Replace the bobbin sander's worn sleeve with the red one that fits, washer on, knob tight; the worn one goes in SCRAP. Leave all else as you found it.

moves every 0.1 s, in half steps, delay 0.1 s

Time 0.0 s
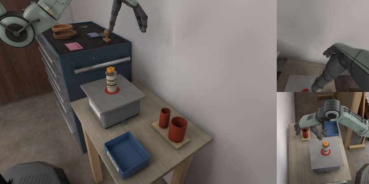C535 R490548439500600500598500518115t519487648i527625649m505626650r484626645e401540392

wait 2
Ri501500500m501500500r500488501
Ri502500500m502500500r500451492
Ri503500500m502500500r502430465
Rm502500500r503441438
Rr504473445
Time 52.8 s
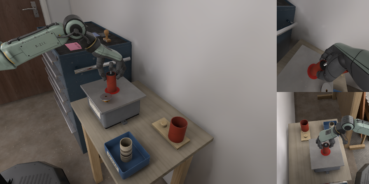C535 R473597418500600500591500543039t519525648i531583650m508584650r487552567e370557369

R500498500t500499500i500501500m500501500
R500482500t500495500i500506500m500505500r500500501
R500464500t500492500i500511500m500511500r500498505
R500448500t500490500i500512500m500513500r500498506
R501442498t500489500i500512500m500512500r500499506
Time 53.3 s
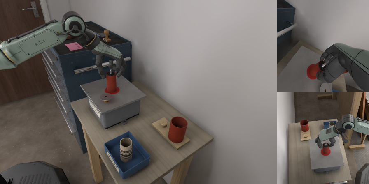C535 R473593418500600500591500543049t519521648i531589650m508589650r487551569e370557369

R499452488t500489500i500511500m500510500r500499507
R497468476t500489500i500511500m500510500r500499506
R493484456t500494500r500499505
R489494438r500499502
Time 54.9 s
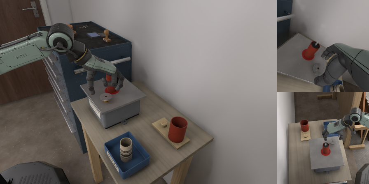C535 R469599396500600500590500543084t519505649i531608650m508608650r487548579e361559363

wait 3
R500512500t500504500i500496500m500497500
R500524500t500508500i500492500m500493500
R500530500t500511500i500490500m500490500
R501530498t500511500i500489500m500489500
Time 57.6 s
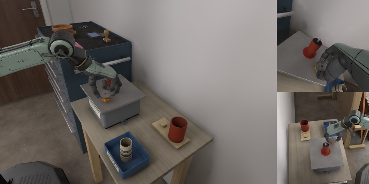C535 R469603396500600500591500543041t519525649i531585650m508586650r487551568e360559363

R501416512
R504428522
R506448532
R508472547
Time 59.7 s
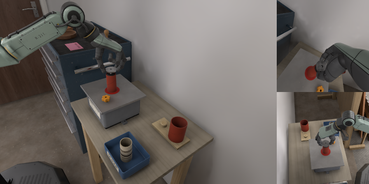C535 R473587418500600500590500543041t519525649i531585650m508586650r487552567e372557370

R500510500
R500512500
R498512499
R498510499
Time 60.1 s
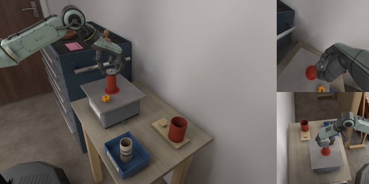C535 R473589418500600500590500543041t519525649i531585650m508586650r487552567e372557370

R500508500
hold
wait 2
R500502500t500509499i500496500m500495499
Rt499500500i500499500m500499500
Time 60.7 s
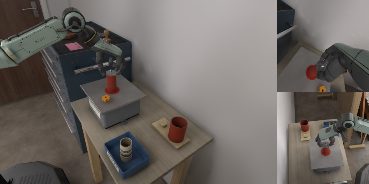C535 R473591418500600500590500543041t519525649i531585650m508586650r487552567e371557369

Rt500499500i500501500m500501500
R498502499
Rt501500500i500501500m500501500
R500498500t500499500i500501500m500501500
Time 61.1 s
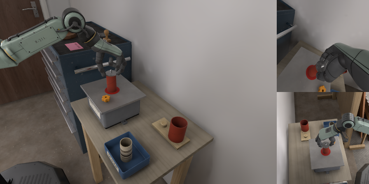C535 R473591418500600500591500543045t519522649i531586650m508587650r487552567e371557369

R500484500t500495500i500506500m500505500r500500501
R500466500t500492500i500510500m500509500r500498505
R500460496t500491500i500511500m500511500r500498506
R497462487t500493500i500509500m500509500r500499506
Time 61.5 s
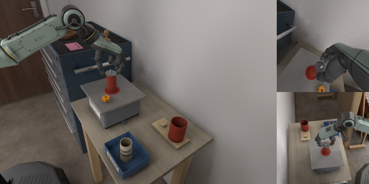C535 R473587418500600500591500543055t519518649i531592650m508592650r487551569e372557370

R493474470r500499507
R491488451r500499506
R490496441r500499505
R489500438r500499502
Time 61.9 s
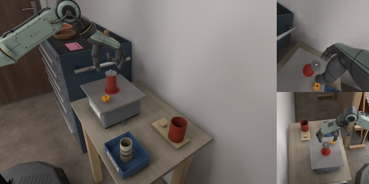C535 R472582412500600500591500543070t519512649i531601650m508601650r487549577e371557368

R490510445
R492524458
R495544470
R496564478
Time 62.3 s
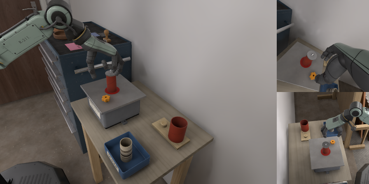C535 R469584400500600501590500543070t519511649i531601650m508601650r487548580e366558365

R497572487
R498568495
R499554497
R499538497
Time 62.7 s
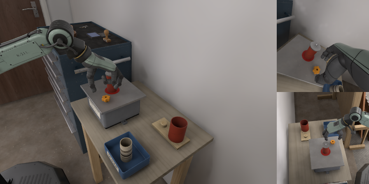C535 R469599397500600500590500543070t519511649i531601650m508601650r487548580e361559363

R500518500
R500504500
R500500500
hold
hold
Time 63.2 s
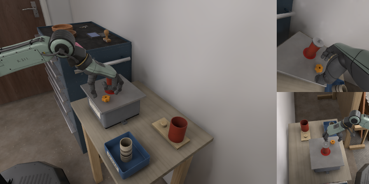C535 R469604396500600500590500543070t519511649i531601650m508601650r487548580e360559363

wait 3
R500514500t500503500i500497500m500496500
R501528498t500507500i500493500m500492500
R501530498t500510500i500490500m500490500
R501526498t500511500i500489500m500489500
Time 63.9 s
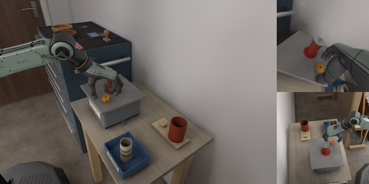C535 R469607396500600500590500543064t519514649i531598650m508597650r487548580e360559363

Rt500510500i500489500m500489500
R498504499t500510500i500489500m500489500
R500500500t500510500i500490500m500489500
Rt500510500i500489500m500493500
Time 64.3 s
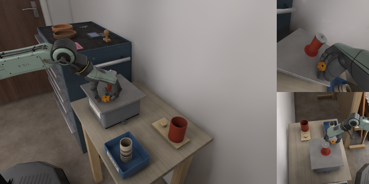C535 R469610396500600500591500543038t519527649i531584650m508583651r487548580e359559363

Ri500493500m500493499
Rt500502499i499498499m500497498
Rt501510497i499496498m499493497r500500499
Rt502519494i498492497m499491496r500500496
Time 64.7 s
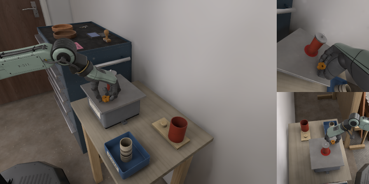C535 R469610396500600500591500543028t519530650i531577651m509578651r487548580e359559363

Rt503525493i498490497m499489496
Rt502523494r500500496
Rt502522494i499489497m500488496r500500497
Rr500500497
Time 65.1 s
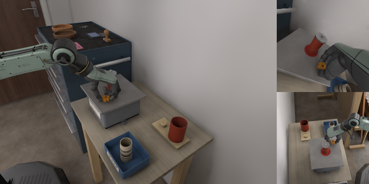C535 R469611396500600500591500543025t520532649i530577650m508577650r487548575e359559363

Rr500500497
Rr500501497
R500498500
R500490500r500501497
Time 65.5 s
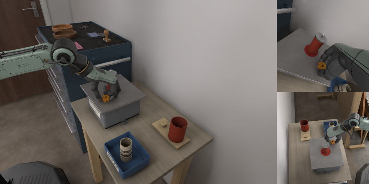C535 R469611396500600500591500543025t520532649i531576650m508577651r487549571e359559363

R500478500
R500462500
R500448500r500502499
R501430503
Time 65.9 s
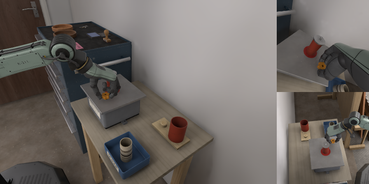C535 R469606396500600500590500543025t520532649i532576650m508577651r487550569e360559363

R502418505
R501414512
R503422517
R505442525
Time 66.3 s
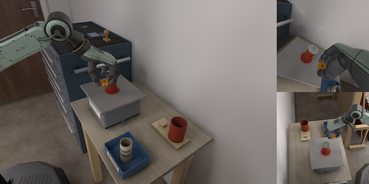C535 R469589397500600500591499542025t520532649i532576650m508577651r487552568e364558364

R507462535
R508480547
R509494556
R509502561
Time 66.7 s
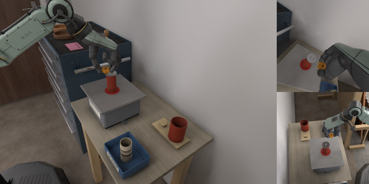C535 R470579405500600500591500542025t520532649i532576650m508577651r487552568e370557366

R509504558
R506510541
R504514522
R502510510
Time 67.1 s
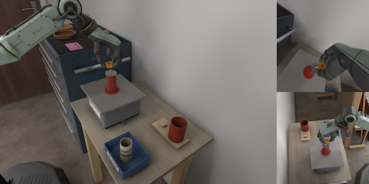C535 R472581417500600500591500542025t520532649i532576650m508577651r487552568e373556370

hold
hold
hold
hold
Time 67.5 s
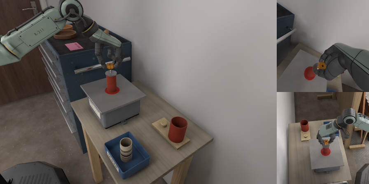C535 R472582418500600500591500543025t520532649i532576650m508577651r487552568e373556370

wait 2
R500500500
R502504501
R503508499
R503510499
R500510500
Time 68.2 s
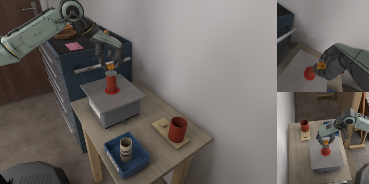C535 R473583418500600500590500543025t520532649i532576650m508577651r487552568e373556370

R500510500
R500510500
R500510500
R500508500
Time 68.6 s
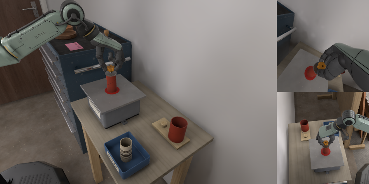C535 R473585418500600500590500543025t520532649i532576650m508577651r487552568e373556370

hold
hold
R498502499500528500500
R498502499500556500500
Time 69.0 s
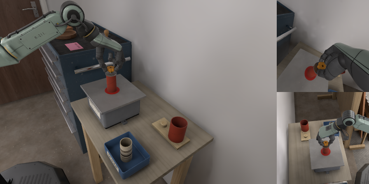C535 R473586418500600501592500540025t520532649i532576650m508577650r487552568e372556370

R498504499499564502500
R498504499499566502500
R499504497497568501500
R498504499497572501500
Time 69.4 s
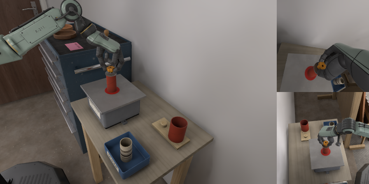C535 R473586418500600501600500492025t519532649i532576650m508577650r487552568e372556373

R496504498500576500500
R496504498500578500500
R496504498499584502500
R496504498498578504500
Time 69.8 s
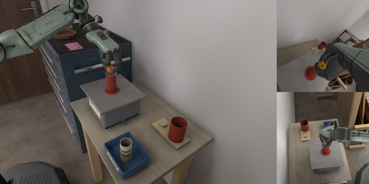C535 R473586418501600501579500438025t520532649i532576650m508577650r487552568e378553381

R496504498496546503500
R496504498499516502500
hold
R496504498499500502500
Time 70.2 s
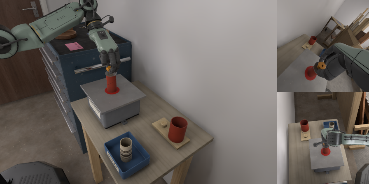C535 R473586418501600500557500418025t520532649i532576650m508577650r487552568e386549388

Rt500522493i497489496r499500499
Rt500516496i498492498m500492497
R498500499t500504499i500498499m500498499r501500500
R499496497t500499500i501500500m500501500r501500501
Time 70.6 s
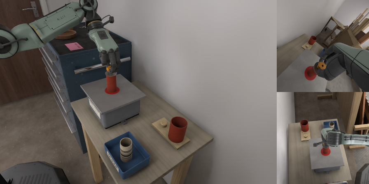C535 R473586418500600500558500418026t520532649i531577650m508577651r486552567e386549389

R504496497500492500500i500501500
R509496500500486500500t500499500
R516498499500484500500i500501500m500501500
R525500495500484500500t500499500i500504500m500503500
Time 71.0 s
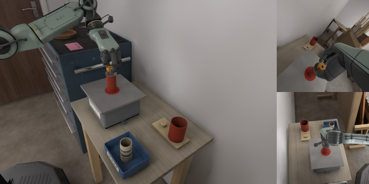C535 R474585418500600500563500422031t520528649i532578650m508578651r487552568e385549388

R535500489500486500500t501497500i500508500m500508500r500498504
R541500481500486500500t501496499i499511500m500510499r500499506
R544502466501484498500t500497498i499511500m500511499r499499506
R539502455501484498500t498497499i499511500m500511500r499499506
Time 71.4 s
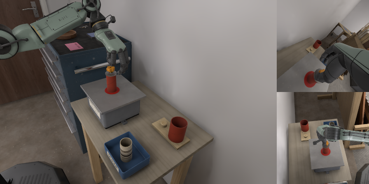C535 R481585416500600500572500431055t523513649i531587650m508587650r487550573e388549387

R524500454500484500500t494499499i500510500m500510500r500498505
R503500459500484500500t489501499r500499504
R481502475500482500500t487499499
R466502496500480500500t486496499
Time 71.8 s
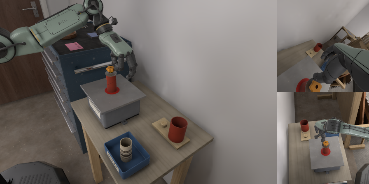C535 R486585407500600501579500438063t526516648i531598650m508598650r486549579e388550382

R459504515498482499500t489492500r500500501
R460504529498482499500t493488500
R469504538500482500500t500486501
R481504537500484500500t504489501
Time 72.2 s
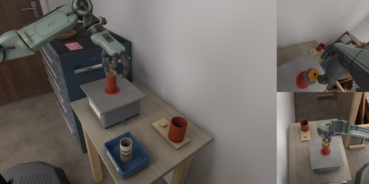C535 R479585410500600500587500450066t510513647i531599650m508599650r486549580e381553379

R496502534500484500500t507494501
R511500523500484500500t506503501
R523500516502486501500t505507501
R531500509502486501500t503508501
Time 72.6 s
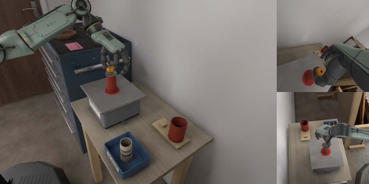C535 R479586417500600500592500461073t517507648i531599650m508599650r486549580e380553380

R538500499500484500500t502508500
R541500490500484500500t501511500
R535500480501484498500t497515500
R523500472499484497500t493517500
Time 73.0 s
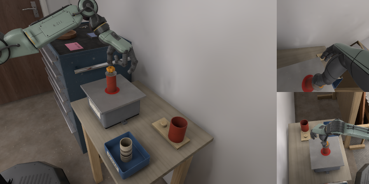C535 R486586418499600500596501472075t528504649i531599650m508599650r486549580e384552381

R503500468498484499500t489514499
R485502472500482500500t487508499
R469502491500482500500t489500499
R461502502500482500500t492495500
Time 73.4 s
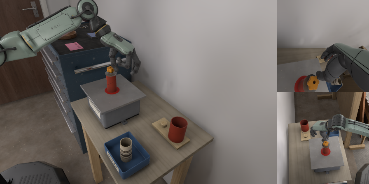C535 R487585413500600500599500483053t520526648i531599650m508599650r486549580e383553377

R459504510500482500500t496489501
R461504519500484500500t501485502
R469504529500484500500t505483502
R486502536500484500500t509487501
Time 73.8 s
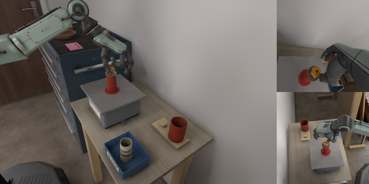C535 R479586415500600500600500496061t508518648i531599650m508599650r486549580e377555374

R505502534500484500500t511492501
R520502526502486501500t509497500
R532502516502486501500t507501500
R538498508500484500500t504504500
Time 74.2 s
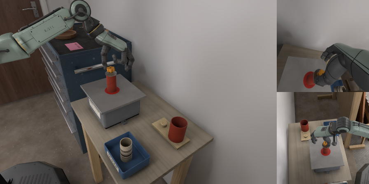C535 R481586422500600500600500508075t521504648i531599650m508599650r486549580e378554376

R538498501500484500500t500509501
R533500492500486500500t495512501
R521500481501484498500t493513501
R505500473501482498500t491512500
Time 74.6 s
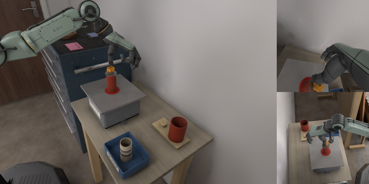C535 R487586423500600500598500519071t532508649i531599650m508599650r486549580e384552377

R487502469500482500500t488506500
R471504474500482500500t485498499
R459506484497482501500t485491500
R451508495497482501500t488483500
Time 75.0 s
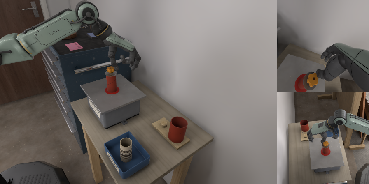C535 R486585418501600501595499531048t519532647i531599650m508599650r486549580e382553374

R453506508500484500500t496478501
R462506517502486501500t502479501
R479502514t507487501
R495502506499498502500t509495501
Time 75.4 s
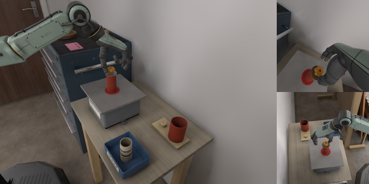C535 R477586420500600500591499542070t510509647i531599650m508599650r486549580e377555372

R501500498t508504501
R502500496t505507501
R499500502500498500500
R502500519500490500500t501504500
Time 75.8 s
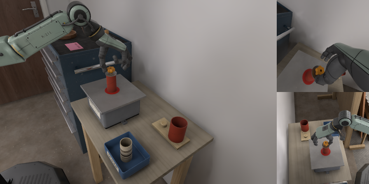C535 R477586420500600500591500543069t519510649i531599650m508599650r486549580e376555372

R507500535500480500500t501504500
R521500538500478500500
R535500533501478498500t502509500
R539500520501476498500t499514500
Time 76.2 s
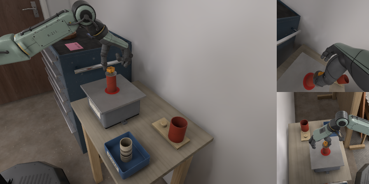C535 R479586427499600500584501555077t524503648i531599650m508599650r486549580e380554374

R537500503501476498500t494516500
R522500484500476500500t490512500
R504502471500476500500t487506500
R482502464500476500500t489499500
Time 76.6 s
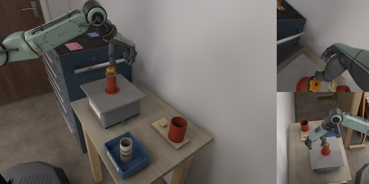C535 R485586428500600500573500568055t524524648i531599650m508599650r486549580e388551375

R466502465500476500500t491492500
R455504477500476500500t496484501
R453506492501476503500t502479502
R458506512501476503500t506480502
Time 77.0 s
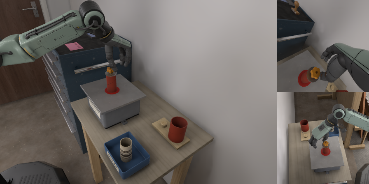C535 R479586422501600500560500580056t505524647i531599650m508599650r486549580e386553372

R471504530500478500500t511488501
R488502546499478502500t513496500
R504502549501478503500t513502501
R520500540502478501500t509509501
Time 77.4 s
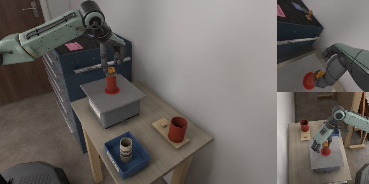C535 R474586428500600499545501589080t520500648i531599650m508599650r486549580e386552373

R522500531501478498500t500513500
R502500530501476498500t496515500
R475500523500476500500t490514500
R450502492500476500500t492507500
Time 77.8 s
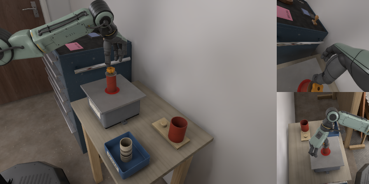C535 R475586436500600500529500596068t526512648i531599650m508599650r486549580e392549376

R440500463502476501500t495500500
R460500437502476501500t497498500
R493500425500478500500
R532500433499478502500
